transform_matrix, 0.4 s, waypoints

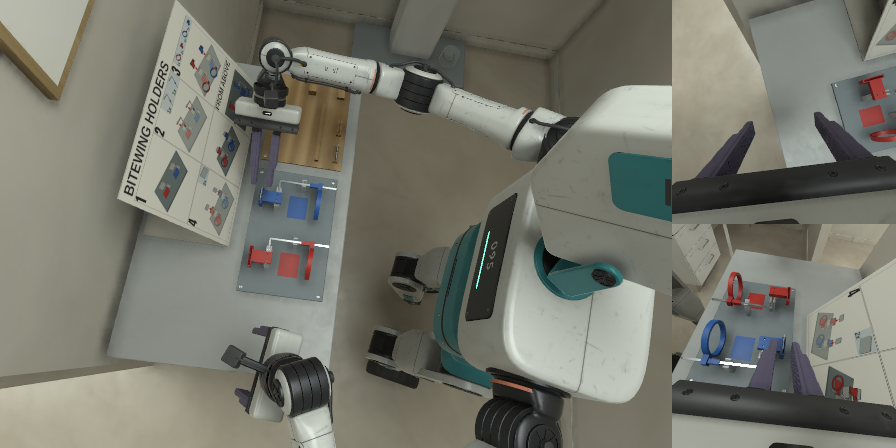R 578 -86 85, -14 70 -70, 98 19 0, 23. L 456 276 136, 34 3 -94, 8 -100 0, 98. Base. Camera 406 229 960, -2 -30 -95, -94 -32 11
right matrix: -0.137 0.981 -0.136 0.578 0.690 0.193 0.698 -0.086 0.711 0.002 -0.703 0.085; gripper: 0.023
left matrix: 0.938 0.083 0.337 0.456 0.079 -0.997 0.028 0.276 0.338 0.000 -0.941 0.136; gripper: 0.098
base: 0.000 0.000 0.000

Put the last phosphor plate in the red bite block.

right matrix: -0.136 0.981 -0.137 0.579 0.690 0.193 0.698 -0.093 0.711 0.001 -0.703 0.112
left matrix: 0.938 0.083 0.337 0.455 0.079 -0.997 0.028 0.276 0.338 0.000 -0.941 0.136
